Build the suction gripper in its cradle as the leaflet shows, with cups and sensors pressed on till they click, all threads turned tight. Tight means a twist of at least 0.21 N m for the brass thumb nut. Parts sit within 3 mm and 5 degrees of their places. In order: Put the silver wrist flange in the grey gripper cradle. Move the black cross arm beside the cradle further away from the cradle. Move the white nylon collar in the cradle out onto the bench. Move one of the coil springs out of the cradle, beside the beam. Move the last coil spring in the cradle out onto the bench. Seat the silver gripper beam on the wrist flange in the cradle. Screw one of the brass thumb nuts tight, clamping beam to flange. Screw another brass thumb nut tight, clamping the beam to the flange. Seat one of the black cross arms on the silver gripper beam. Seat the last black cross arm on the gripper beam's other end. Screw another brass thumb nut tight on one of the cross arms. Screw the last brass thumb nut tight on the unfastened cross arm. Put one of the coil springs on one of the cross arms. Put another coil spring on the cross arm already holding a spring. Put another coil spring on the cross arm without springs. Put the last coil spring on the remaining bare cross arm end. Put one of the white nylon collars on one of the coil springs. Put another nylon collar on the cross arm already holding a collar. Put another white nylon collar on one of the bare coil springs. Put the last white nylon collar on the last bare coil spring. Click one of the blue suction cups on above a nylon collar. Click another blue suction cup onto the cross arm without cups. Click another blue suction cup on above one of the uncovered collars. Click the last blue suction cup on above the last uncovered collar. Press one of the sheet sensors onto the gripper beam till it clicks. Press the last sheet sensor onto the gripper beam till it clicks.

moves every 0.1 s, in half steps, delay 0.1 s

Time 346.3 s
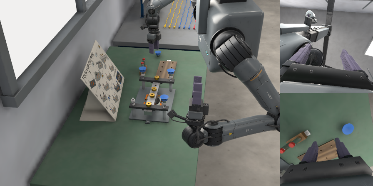C534 R514776781500600500550500587054e563659749 L545673529508405531487468406094e629723531

R523538574
R515536544503496500500
R507524518
hold
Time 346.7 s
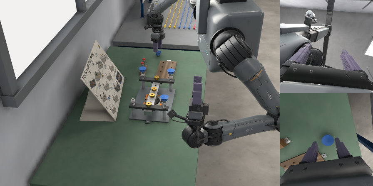C534 R520784798500600500545500589054e553666747 L545673529508405531487468406094e629723531

hold
hold
hold
hold
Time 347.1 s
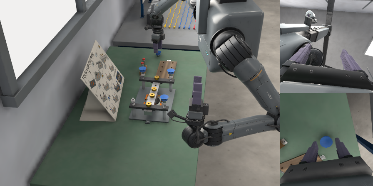C534 R520785799500600500545500589054e552667747 L545673529508405531487468406094e629723531

R502502499
hold
hold
hold
R500514500
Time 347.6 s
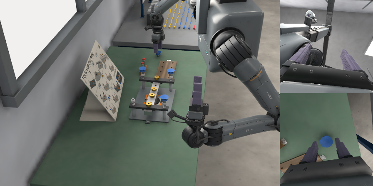C534 R520785798500600500545500589054e552666747 L545673529508405531487468406094e629723531

R502530499
R500534497
R500526500
R500514500
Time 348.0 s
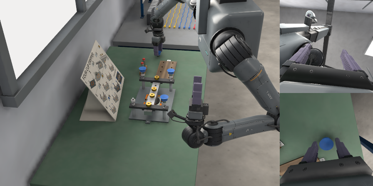C534 R521790798500600500545500589054e550670746 L545673529508405531487468406094e629723531

hold
hold
R501500502500500500460
R501500502500500500460
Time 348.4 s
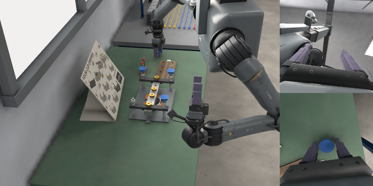C534 R521792798500600500545500589054e549671746 L545673529508405531487468406094e629723531

R500500500500500500460
hold
R500500500500500500460
R500500500500500500460
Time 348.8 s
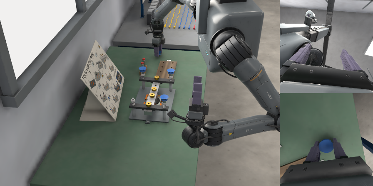C534 R521792798500600500545500589040e549671746 L545673529508405531487468406094e629723531

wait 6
R500500503
hold
hold
hold
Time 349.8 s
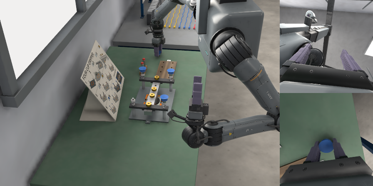C534 R521792799500600500545500589039e549672746 L545673529508405531487468406094e629723531

R499470498
R494442492
R479428471
R461428442
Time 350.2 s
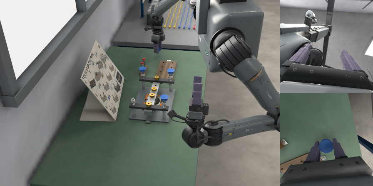C534 R520784797500600501545499589039e552667747 L545673529508405531487468406094e629723531

R447440417
R441454407
R440466399
R442472395
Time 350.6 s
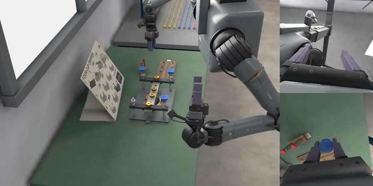C534 R508771779500600501545500589039e561659749 L545673529508405531487468406094e629723531

R443476394
R448476393
R452478392
R457480391
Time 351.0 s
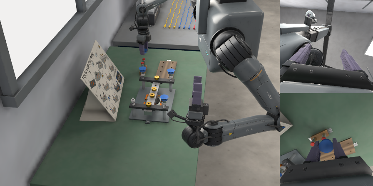C534 R496766755500600501545500589039e560659749 L545673529508405531487468406094e629723532

R457482389
R460482386e453502492
R466482387e446498490
R470482386e440498486
